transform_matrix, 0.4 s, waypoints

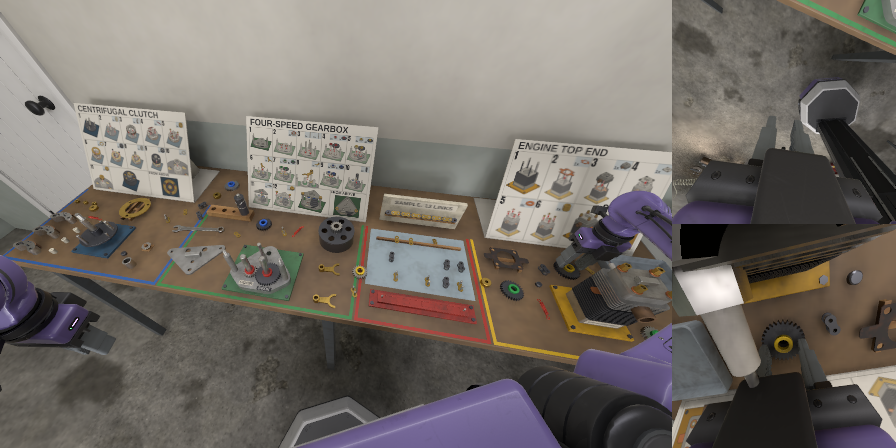R 332 -764 28, 0 0 -100, 42 91 0, 40. L 356 364 160, 0 0 -100, -27 -96 0, 23. Base. Camera 126 -19 633, 64 -16 -75, -24 -97 0
right matrix: -0.910 0.416 -0.004 0.332 0.416 0.910 0.004 -0.764 0.005 0.002 -1.000 0.028; gripper: 0.040
left matrix: 0.964 -0.265 0.004 0.356 -0.265 -0.964 -0.004 0.364 0.005 0.003 -1.000 0.160; gripper: 0.023
base: 0.000 0.000 0.000

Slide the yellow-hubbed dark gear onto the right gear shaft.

right matrix: -0.910 0.415 -0.004 0.332 0.415 0.910 0.006 -0.764 0.006 0.003 -1.000 0.022
left matrix: 0.966 -0.260 -0.001 0.356 -0.260 -0.966 -0.003 0.364 -0.001 0.004 -1.000 0.160
base: 0.000 0.000 -0.001
